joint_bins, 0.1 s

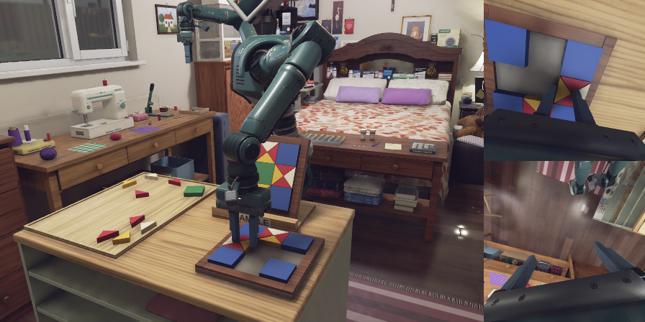R joints -8 122 32 111 -52 97 -145, 343 -330 380, 0 0 -100, 0 100 0, 110. L joints 44 112 -92 86 -65 48 23, 156 674 40, 0 0 -100, 86 -50 0, 33. Torso joints 458. Base. Camera 181 1415 461, -3 -95 -31, -100 4 -3

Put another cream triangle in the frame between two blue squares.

128 128 128 128 128 128 128 255 127 130 134 131 126 132 132 86 128 128 128 128
